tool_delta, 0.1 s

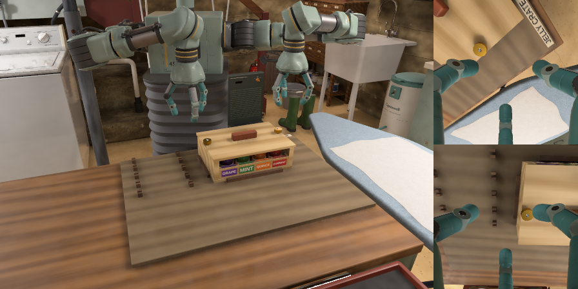R -82 352 857, 0 100 0, 98 0 -17, 71, tips 0 -43 147, 38 22 147, -38 22 146. L 225 351 958, 0 100 -1, -13 1 99, 71, tips 0 43 147, 38 -22 147, -37 -22 147. Base. Camera 549, 0 47 88, 100 1 0

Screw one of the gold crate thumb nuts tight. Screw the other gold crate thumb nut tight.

R501476478500500482499t500499499i500500500m500500500 L481516478499500481499t500500500i500500500m500500500 B500500500
